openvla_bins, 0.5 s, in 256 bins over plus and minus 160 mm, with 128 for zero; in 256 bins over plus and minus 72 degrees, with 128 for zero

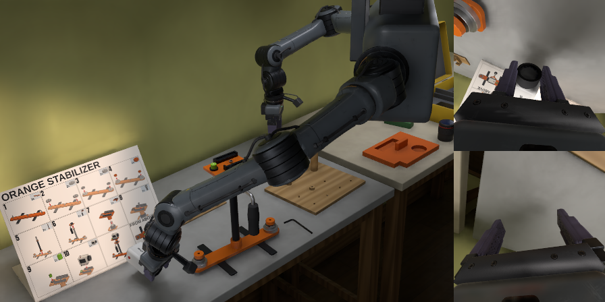R 173 -62 2168, 6 89 46, -24 46 -86, 94. L -184 309 1586, -17 54 82, -66 56 -51, 41. Base. Camera 1049, -6 -89 -46

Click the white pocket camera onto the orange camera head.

128 128 128 128 128 128 255 124 121 138 124 139 200 85 128 128 128
